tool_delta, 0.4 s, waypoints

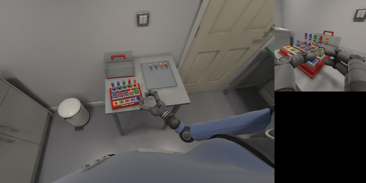R 39 756 448, -68 3 73, 73 -10 68, 20, tips 0 -22 158, 15 20 160, -15 21 160. Base. Head -8 57. Camera 1680, 0 84 54, 100 0 0

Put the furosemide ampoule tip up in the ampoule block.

R495555530541494454499t500500500i500500500m500499500 B500500500 E500499
